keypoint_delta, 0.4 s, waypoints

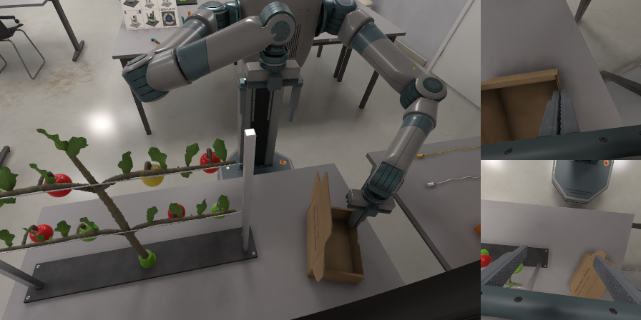R 81 472 581, 0 100 0, 99 0 14, 128. L 412 820 432, 0 100 0, 99 0 -16, 2. Camera 887, 1 75 66, 100 -1 0

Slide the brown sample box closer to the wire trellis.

R500500500500500500500500500 L498501479492500491509500506
